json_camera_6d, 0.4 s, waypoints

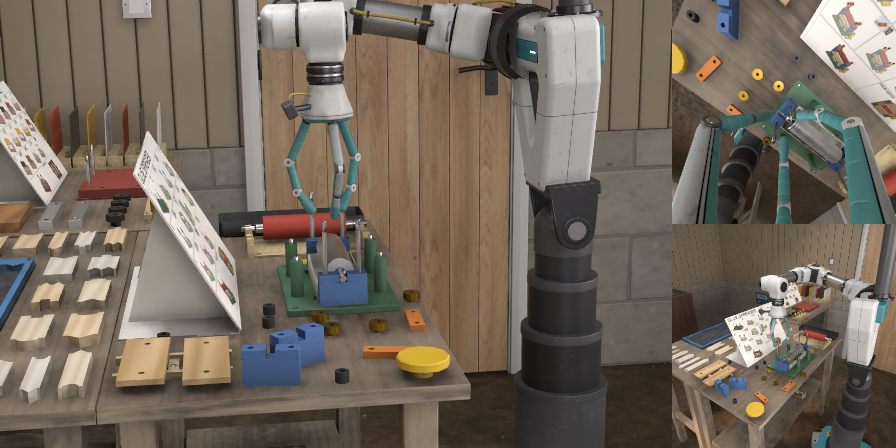R -11 -26 1818, 3 97 23, -28 -22 94, 44, tips 0 -29 200, 24 14 199, -24 14 199. Base. Camera 588, -2 -97 -24
{"arm": {"position": [-0.011, -0.026, 1.818], "rotation": [-0.960, 0.092, -0.265, -0.279, -0.218, 0.935], "gripper": 0.044, "thumb": [0.000, -0.029, 0.200], "index": [0.024, 0.014, 0.199], "middle": [-0.024, 0.014, 0.199]}, "base": [0.000, 0.000, 0.000]}

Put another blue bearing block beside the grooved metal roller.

{"arm": {"position": [-0.019, 0.022, 1.750], "rotation": [-0.572, 0.204, -0.795, -0.820, -0.113, 0.561], "gripper": 0.044, "thumb": [0.000, -0.029, 0.199], "index": [0.024, 0.015, 0.199], "middle": [-0.025, 0.014, 0.199]}, "base": [0.000, 0.000, 0.000]}
